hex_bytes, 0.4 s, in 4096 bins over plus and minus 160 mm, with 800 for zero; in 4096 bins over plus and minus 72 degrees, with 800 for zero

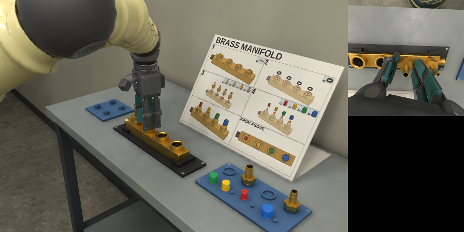R -73 461 901, 1 100 1, -43 -1 90, 41. Camera 537, 0 45 89, 100 0 0

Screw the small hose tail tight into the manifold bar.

8097F97FA7FD7FE562A2A
